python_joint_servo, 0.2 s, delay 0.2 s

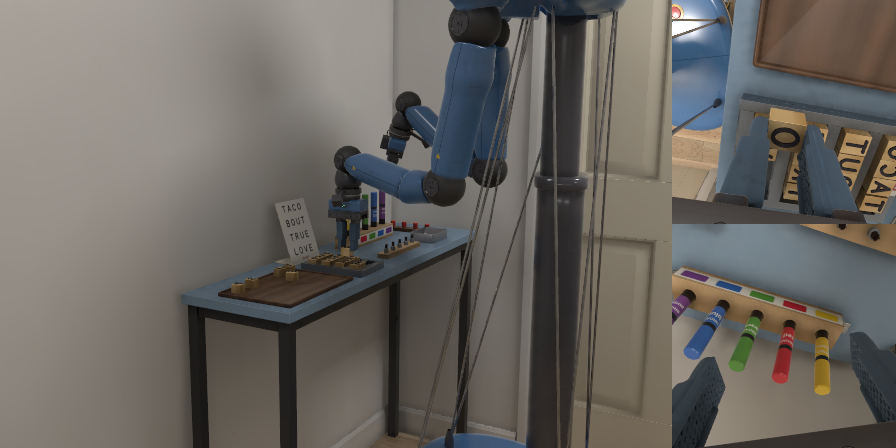R joints 26 -9 138 0 -110 -35, 372 -357 224, 29 -14 -95, -13 97 -19, 94. L joints -33 6 97 -1 -103 -73, 410 4 82, 0 1 -100, 96 -28 0, 25. Torso joints 765. Base. Camera -67 2035 531, 24 -95 -18, -97 -24 0
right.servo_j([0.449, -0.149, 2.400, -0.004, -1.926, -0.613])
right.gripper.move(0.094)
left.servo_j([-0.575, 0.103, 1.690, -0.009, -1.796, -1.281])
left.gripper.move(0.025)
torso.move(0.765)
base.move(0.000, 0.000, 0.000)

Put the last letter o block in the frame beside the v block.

right.servo_j([0.448, -0.149, 2.400, -0.004, -1.926, -0.612])
left.servo_j([-0.734, 0.134, 1.611, -0.001, -1.748, -1.121])
left.gripper.move(0.000)
